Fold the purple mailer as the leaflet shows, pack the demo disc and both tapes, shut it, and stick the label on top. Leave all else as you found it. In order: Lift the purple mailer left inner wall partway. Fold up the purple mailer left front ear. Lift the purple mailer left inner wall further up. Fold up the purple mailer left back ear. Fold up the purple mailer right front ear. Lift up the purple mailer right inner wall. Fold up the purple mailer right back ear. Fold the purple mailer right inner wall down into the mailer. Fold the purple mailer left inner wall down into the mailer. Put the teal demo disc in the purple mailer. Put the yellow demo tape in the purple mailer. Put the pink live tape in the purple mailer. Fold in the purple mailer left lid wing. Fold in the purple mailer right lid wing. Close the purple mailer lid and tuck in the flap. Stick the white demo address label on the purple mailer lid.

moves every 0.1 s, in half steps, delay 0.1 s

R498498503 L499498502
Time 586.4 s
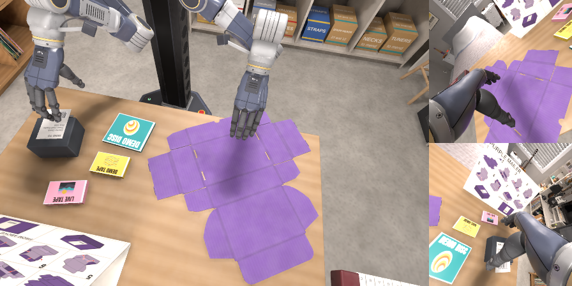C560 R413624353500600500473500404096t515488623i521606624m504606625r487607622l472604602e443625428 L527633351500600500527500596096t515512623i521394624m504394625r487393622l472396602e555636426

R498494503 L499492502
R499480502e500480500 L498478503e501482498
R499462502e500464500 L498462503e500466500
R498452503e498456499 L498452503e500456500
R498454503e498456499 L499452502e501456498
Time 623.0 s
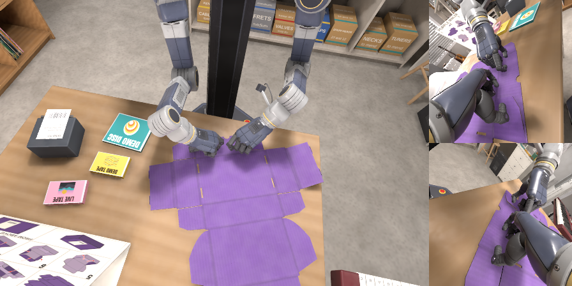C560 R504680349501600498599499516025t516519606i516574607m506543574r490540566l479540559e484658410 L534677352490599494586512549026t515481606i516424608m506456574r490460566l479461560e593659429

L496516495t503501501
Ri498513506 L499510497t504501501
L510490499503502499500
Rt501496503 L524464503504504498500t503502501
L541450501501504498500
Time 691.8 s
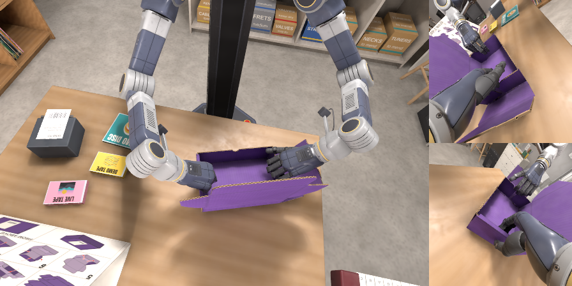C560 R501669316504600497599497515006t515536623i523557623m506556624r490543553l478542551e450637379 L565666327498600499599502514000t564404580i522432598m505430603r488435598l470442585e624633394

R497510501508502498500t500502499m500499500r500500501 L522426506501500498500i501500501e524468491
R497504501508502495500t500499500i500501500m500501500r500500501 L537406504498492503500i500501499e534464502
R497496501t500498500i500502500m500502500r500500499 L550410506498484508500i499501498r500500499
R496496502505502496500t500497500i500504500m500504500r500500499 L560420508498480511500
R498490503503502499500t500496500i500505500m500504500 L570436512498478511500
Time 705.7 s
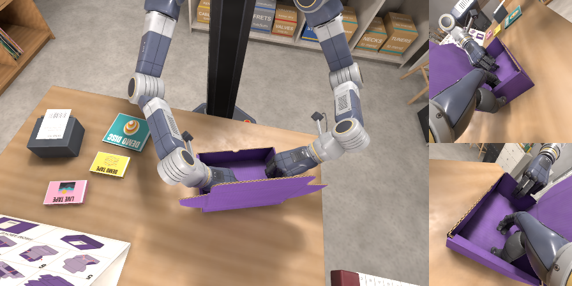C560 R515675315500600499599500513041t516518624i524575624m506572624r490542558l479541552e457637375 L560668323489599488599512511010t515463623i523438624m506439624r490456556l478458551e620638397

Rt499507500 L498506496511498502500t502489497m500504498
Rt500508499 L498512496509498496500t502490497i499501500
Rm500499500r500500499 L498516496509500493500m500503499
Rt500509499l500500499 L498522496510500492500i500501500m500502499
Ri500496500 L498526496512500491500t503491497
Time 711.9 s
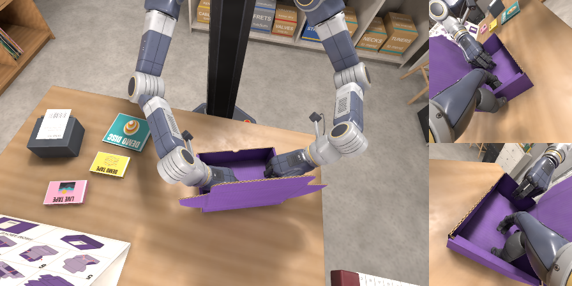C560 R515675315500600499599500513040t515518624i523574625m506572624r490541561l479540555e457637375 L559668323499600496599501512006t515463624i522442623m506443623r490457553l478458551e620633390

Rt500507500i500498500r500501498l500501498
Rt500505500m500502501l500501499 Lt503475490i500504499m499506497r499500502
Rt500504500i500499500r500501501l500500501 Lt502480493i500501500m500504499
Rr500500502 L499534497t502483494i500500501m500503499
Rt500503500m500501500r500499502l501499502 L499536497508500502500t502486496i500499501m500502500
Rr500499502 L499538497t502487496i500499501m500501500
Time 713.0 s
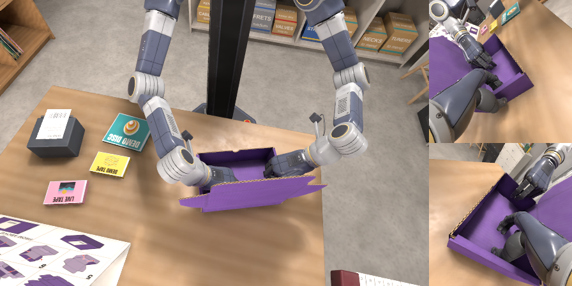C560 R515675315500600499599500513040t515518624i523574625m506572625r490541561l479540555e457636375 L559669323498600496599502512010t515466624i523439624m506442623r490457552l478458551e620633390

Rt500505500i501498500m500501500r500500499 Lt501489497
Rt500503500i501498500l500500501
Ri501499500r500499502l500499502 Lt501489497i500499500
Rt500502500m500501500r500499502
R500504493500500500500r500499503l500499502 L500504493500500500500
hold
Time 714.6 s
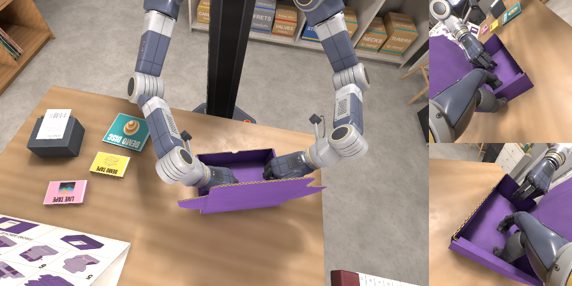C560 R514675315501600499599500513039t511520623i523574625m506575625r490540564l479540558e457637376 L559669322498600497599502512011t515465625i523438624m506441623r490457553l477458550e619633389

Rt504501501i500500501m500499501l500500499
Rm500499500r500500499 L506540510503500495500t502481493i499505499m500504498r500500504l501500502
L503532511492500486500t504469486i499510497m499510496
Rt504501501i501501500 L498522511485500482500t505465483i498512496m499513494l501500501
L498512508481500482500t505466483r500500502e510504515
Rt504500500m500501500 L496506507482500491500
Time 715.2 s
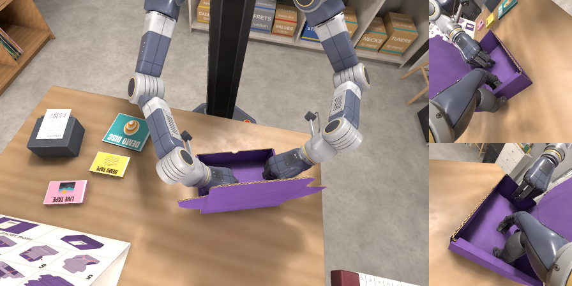C560 R515675315500600499599500513039t511520624i523573625m506574625r490540564l479540557e457637375 L559669322509599486599493512004t515461623i522442623m506443623r490456556l478458552e621634392

Rt504500501 L500502504488500509500i499510496l500500499
Rr500500501 L502500504492500521500
Rt504502501i500501501m500500501 L505500503495500527500r500500499
Rt504503500m500499500r500500499 L502500501500500516500
R495534509l500500499 L498502499506500494500m499514492
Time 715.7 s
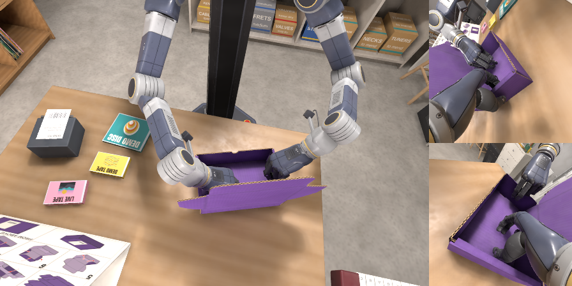C560 R515675315500600499599500513039t511519624i523573625m506574625r490540564l479540557e457637376 L560669322497597477599506512004t514460623i522442623m506442624r490456556l478458551e621639399

Rt504502500 L494504499511500481500
Rm500501501 L491506499513500475500
Rt504501501 L494504499511500486500
Rl501500501 L498502499507500509500
Rr500500501 L502502501503498525500
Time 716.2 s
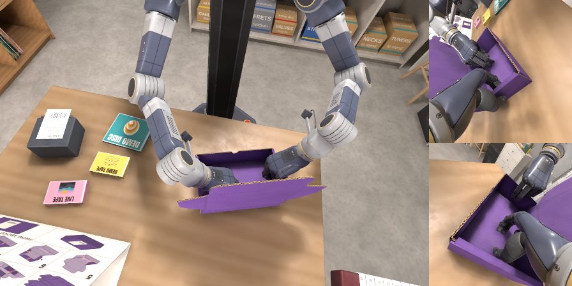C560 R515675315501600499599499513038t511519623i523573625m506573625r490540563l478540557e457637376 L559669322509599485599492512003t515461623i522442623m507443623r490457555l478458551e621634392

Rt504500501 L504502500500498531500m499512494
Ri500502500 L504502500500498523500
Rr500500501l500500501 L504504500502498513500i499508497
hold
hold
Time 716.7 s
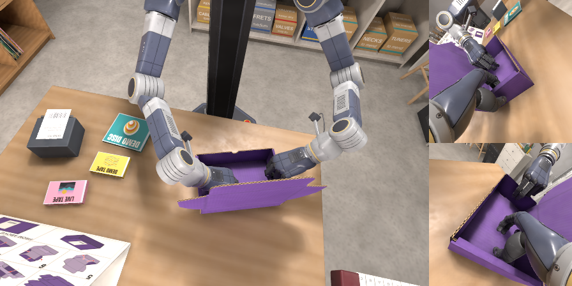C560 R515675315500600499599500513038t511520623i523573624m506574625r490540564l479540558e457637376 L559668322493599485599509512004t515462624i522443623m507443623r490455557l478458551e620638396

Rt504501501i500501501 L500506500509498501500
Ri500500501r500500499l500500499 L498508499515500498500e502482478
L498510496517500499500
L498512496516498500500t506466482
Ri501501500m500501500l501500500 L499516497514496499500
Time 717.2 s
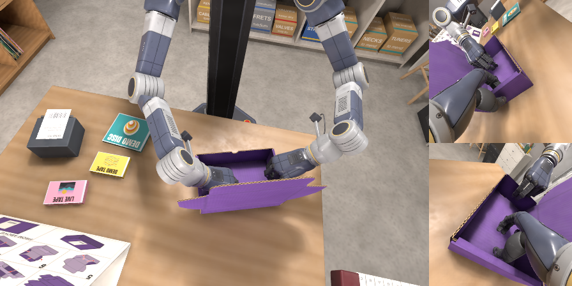C560 R515675315501600499599500513038t511520624i523573625m506573625r490540564l478540558e457637376 L559668322496600492599505511004t514462624i522444623m507444623r490456555l478458551e621634392

Rt504500500 L499520497i500507497
L499522497511498502500t507465481
Rt504500501 L501526498512498503500t506466482i499508497
Rt504502501i500500501 L502530497515498502500
Rt504507501i500498501m500498500r500501498l500500499 L502532497i499507497
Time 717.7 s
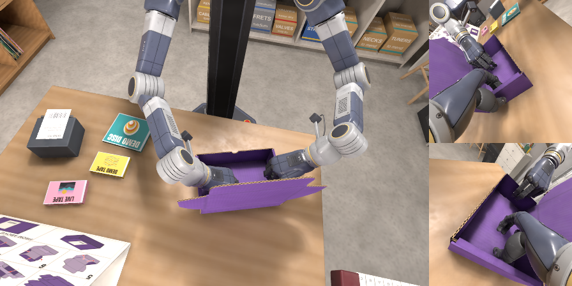C560 R515675315501600499599500513039t511520623i523573624m506573625r490540564l479540558e457637376 L559668322497600495599503511004t513464624i522445623m507445623r490457554l478458551e620633390

Rr500500497l500500498 L502532497
Rt505505500i501499500m500499500r500500497l500500498
Rt505503500i501500500m500501500r500501498l500501498
Rt505502500
Rt505501501r500501500l501500500
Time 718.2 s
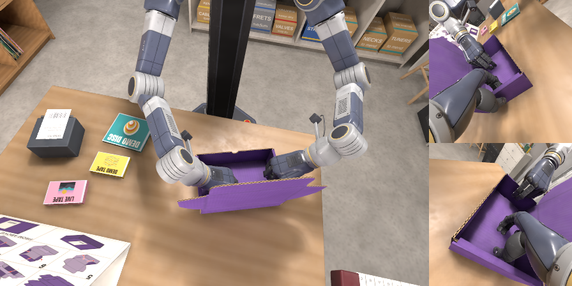C560 R514675315500600499599500513038t510520623i523574625m506573625r490541560l478540555e457637376 L559669322498600496599503511004t513464624i522445623m507445622r490457554l478458551e620633390

Rt505500501i501500501m500501501r500500502l501499501
Ri501501501l501499502 Lt506468485i499505498m499508496
Rr500499502 L502532497t505473488i500503499m499505497
Rm500502500r500500502l500500502 Lt505477490i500501499m499503498
Rt505500501r500500502 L502534497t504479492i500499500m499502499
Lt504481493i500499500m499501499
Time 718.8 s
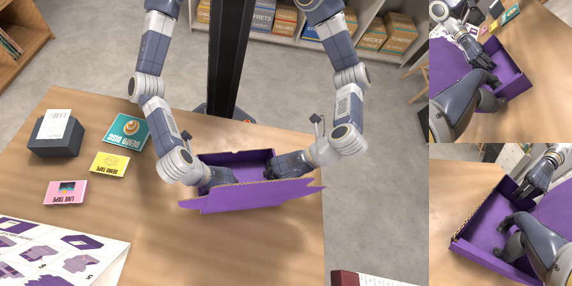C560 R515675315501600499599500513038t510520624i523573625m506574625r490541564l479540558e457637376 L559669323497600496599503511005t513464624i522444623m506445623r490457554l478458551e620633390

L502534497t504482494i500498500
Lt504483495i500498501m500501500
Rl500500501 L502536497t504484495
Lt504484495m501500500
Lt504485495
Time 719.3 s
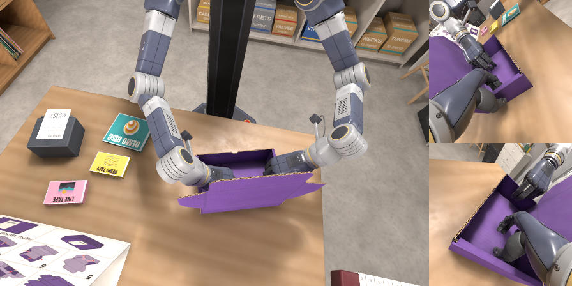C560 R515675315501600498599500513039t510520624i523573625m506575625r490541564l479540559e457637376 L559669323497600496599503511007t513465624i522441624m506444623r490457554l478458551e620633390

hold
hold
Rr500500501 L504526498510496503500t503487496i501499500m499499500r500500503l501500501
L505516496510496506500t503497499i501495501m500494502r500501504
L505506496t503507500i501491501m500489502r500502507l501503505
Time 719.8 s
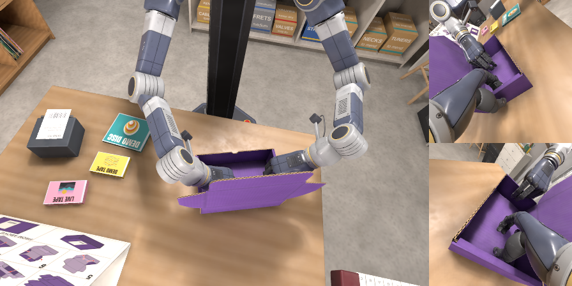C560 R515675315500600499599500513039t511520624i523573625m506575625r490541565l479540559e457637376 L559669323496600498599505512009t512465624i523440624m506442623r490457555l478458551e620633390

R497532505 L503500495508498507500t503511500i501490501m500488502r500503511l501502508
R498518503 L502500497t501511500m500492501r500502510
R498496499 L501496498t500506500r499501508l500500504
R499454497 L503464499504498493500
R501412498501502498500 L507428504503498488500t500504500i500497500m500496500r500500505e518458474
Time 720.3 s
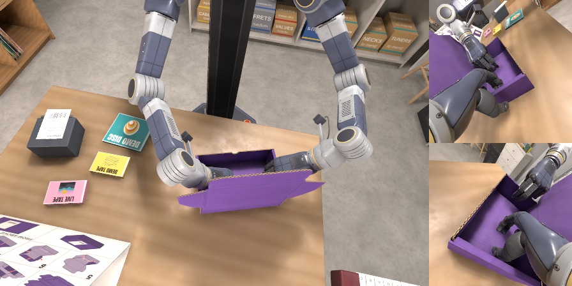C560 R515672314500600501599500514039t515520624i524574625m506575625r490541565l479540559e457635374 L559665322495600501599505513031t515476624i524430625m506430625r490460567l478461559e620632389

R499394502t500499500i500501500r500499501l500499501 L531422518502492489500t500512500i500488500m500488500r500500501e533464496
R493402508498506499500t500496500i500504500m500504500 L561440534500484496500t500520500i500481500m500481500r500500499e540486531
R474434520498518499500t500487500i500512500m500512500 L582454542501478498500t500524500i499479500m500476500r500500498e543500553
R455470532500532500500t500480500i500519500m500519500 L588462543501476498500t500523499i499478500m500475500e540504561
R439498540500544500500t500476499i500524499m500524500 L588466543500476500500t500517499e536504561
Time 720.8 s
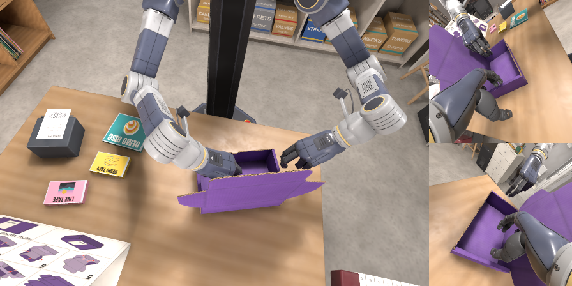C560 R510651317500600500600500499063t515508625i524586626m506586625r490540566l478539560e452634375 L576648330500600501596500528086t515503624i523403626m506402626r490460567l478461560e631628397

R430510547500550500500t500480498i500517499m500520500 L582466542500478500500
R428516550501552498500 L551478528i500497499
R429516548501554498500i500504499 L517494510503496499500
R427518547500554500500
R427518547500552500500t500499500
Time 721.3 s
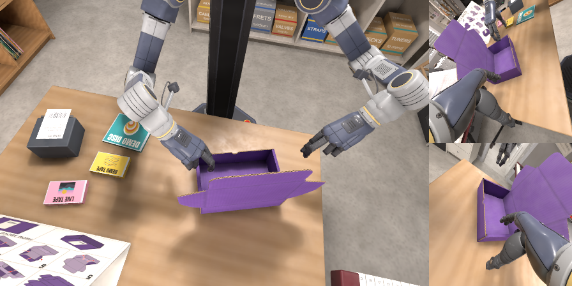C560 R490654330502600499587498451096t515488623i524605624m506606625r490540566l478539560e448650399 L588644336499600502592500539096t515512623i523396625m506394626r490460567l478461560e635628406

R429516548500552500500i500501500
R428516550499552502500 L499500502
R428516550499552502500
R429516548500552500500
R427516547502552501500
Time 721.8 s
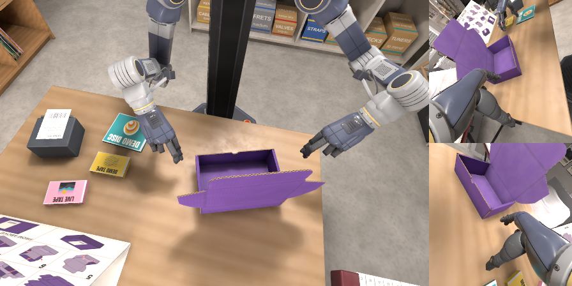C560 R471658343502600497553496415096t515488623i524606624m506606625r490540566l478539560e461659421 L588644335500600502592500538096t515512623i523396625m506394626r490460567l478461560e635628405

R427518547502552501500
R427518547500552500500
R427516547500552500500
R427516547502552501500
R429516548502552501500
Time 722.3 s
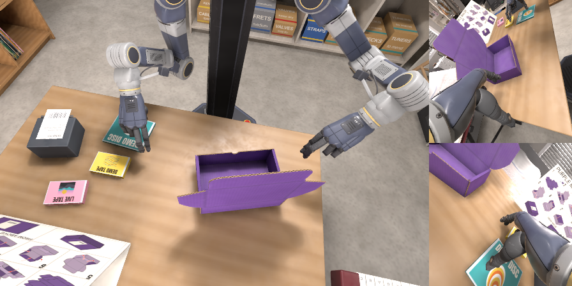C560 R451663356501600497505497400096t515488623i524606624m506606625r490540566l478539560e479660433 L588644335500600502592500538096t515512623i523396625m506394626r490460567l478461560e635628405

R429516548499550502500
R434516544499546502500
R460510528500530500500
R485504510
hold
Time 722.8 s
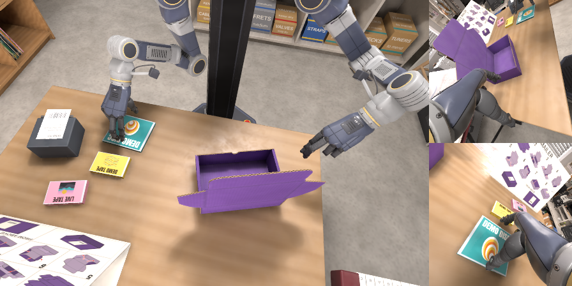C560 R438665364500600496473496404096t515488623i524606624m506606625r490540566l478539560e489658435 L588644335500600502592500538096t515512623i523396625m506394626r490460567l478461560e635628405

R500500500
hold
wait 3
R498500503
L500498504
R496500502
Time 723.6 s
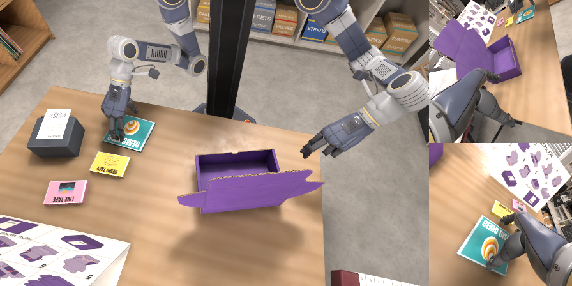C560 R438665364499600496473496404096t515488623i524606624m506606625r490540566l478539560e488658435 L588644335500600502592500538096t515512623i523396625m506394626r490460567l478461560e635628405

hold
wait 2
Rt500499500i500501500 L499500502
Rt500494497i499508496m500505498r499500506l501500501
Rt500486492i498516490m499512493r498508526l501500515
Rt502481487i498521485m498518488r496544547l497521541
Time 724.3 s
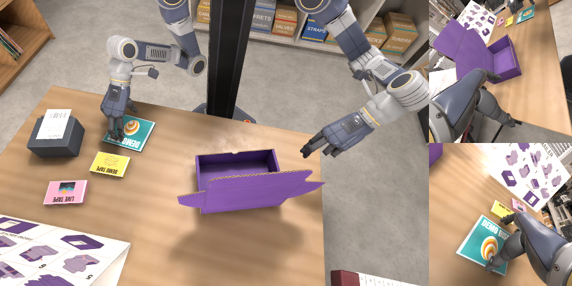C560 R438665364499600496473496404096t515481620i523613621m506611623r489540576l479538564e488659435 L588644336500600502592500538096t515512623i523396625m506394626r490460567l478461560e635628405

Rt500483487i498517486m498518487r497575536l490561539
Rt502489491i499510491m499512490r499575512l490583507
Rt499495495m500506494r500545493l492561486
Rt498498498l499528481
Rt499500499m500501499r500510494l501508491
